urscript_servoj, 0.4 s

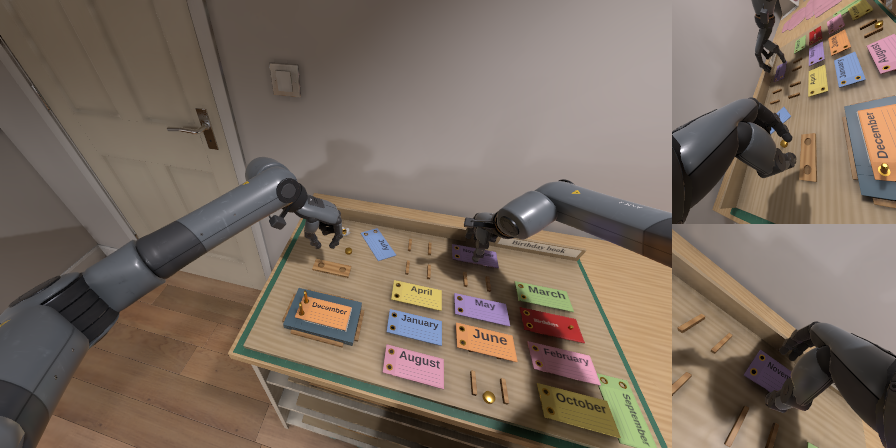R joints 59 73 -74 78 -113 42 -136, 651 -349 71, -1 1 -100, 98 -22 -1, 64, tips 16 7 123, 27 87 124, 6 88 125, -13 40 66. L joints 50 41 -46 94 78 -66 -25, 602 43 122, 0 0 -100, -28 96 0, 7, tips 17 -29 123, 25 -63 125, 6 -44 75, -13 -40 67. Torso joints 683. Base. Camera 133 2 623, 73 2 -68, 3 -100 0
servoj([1.0350, 1.2750, -1.2860, 1.3580, -1.9701, 0.7274, -2.3748]) # right
rq_move(85) # right
set_thumb([0.016, 0.007, 0.123]) # right
set_index([0.027, 0.087, 0.124]) # right
set_middle([0.006, 0.088, 0.125]) # right
set_ring([-0.013, 0.040, 0.066]) # right
servoj([0.8651, 0.7086, -0.7942, 1.6402, 1.3683, -1.1463, -0.4300]) # left
rq_move(236) # left
set_thumb([0.017, -0.029, 0.123]) # left
set_index([0.025, -0.063, 0.125]) # left
set_middle([0.006, -0.044, 0.075]) # left
set_ring([-0.013, -0.040, 0.067]) # left
set_torso([0.683])
set_base([0.000, 0.000, 0.0000])

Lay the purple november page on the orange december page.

servoj([1.0086, 1.2426, -1.2882, 1.2677, -1.9343, 0.6738, -2.4454]) # right
set_middle([0.006, 0.087, 0.125]) # right
rq_move(235) # left
set_middle([0.006, -0.044, 0.074]) # left
set_ring([-0.013, -0.040, 0.066]) # left
set_base([0.000, 0.000, 0.0001])
